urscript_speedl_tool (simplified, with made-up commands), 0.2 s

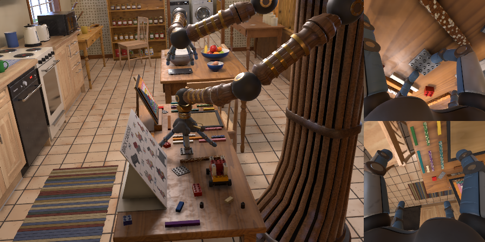R -18 524 2236, 0 100 0, -83 0 -56, 195, tips 0 -110 179, 109 0 179, 0 109 179, -109 0 179. L -12 825 1563, 0 100 0, 7 0 -100, 50, tips 0 35 165, 144 0 159, 0 -35 165, -146 0 157. Base. Camera 1598, -2 39 92, 100 4 0

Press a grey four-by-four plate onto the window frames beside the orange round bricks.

right: speedl(in_tool([0.000, 0.000, 0.000, 0.00, 0.00, 0.00]), a=5)
right: rq_move(0)
right: set_thumb([0.000, 0.000, 0.000])
right: set_index([0.000, 0.000, 0.000])
right: set_middle([0.000, 0.000, 0.000])
right: set_ring([0.000, 0.000, 0.000])
left: speedl(in_tool([-0.002, 0.001, 0.020, 0.00, 0.00, 0.00]), a=5)
left: rq_move(189)
left: set_thumb([0.000, 0.000, 0.000])
left: set_index([0.000, 0.000, 0.000])
left: set_middle([0.000, 0.000, 0.000])
left: set_ring([0.000, 0.000, 0.000])
set_base([0.000, 0.000, 0.00])
